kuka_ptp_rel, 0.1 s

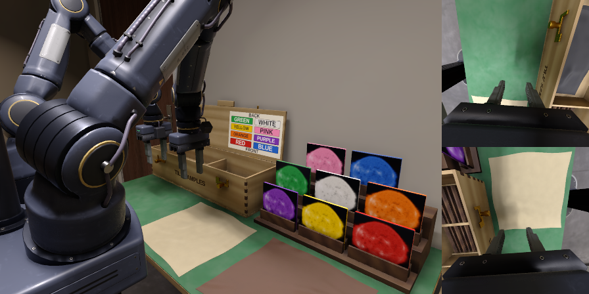R joints -16 46 20 105 -43 50 -26, 403 -4 144, 0 0 -100, -100 0 0, 46. L joints -4 29 -1 116 -31 40 -62, 404 197 145, 0 0 -100, 100 0 0, 44. Torso joints 572. Base. Camera -38 -610 412, 66 71 -25, 73 -68 -3

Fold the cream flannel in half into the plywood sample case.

R: PTP_REL {A1 2.11, A2 -1.71, A3 -1.02, A4 3.47, A5 -1.26, A6 -2.46, A7 -0.68}
R: GRIP(48.3)
L: PTP_REL {A1 -3.38, A2 1.90, A3 -0.21, A4 0.96, A5 -0.80, A6 -1.55, A7 4.62}
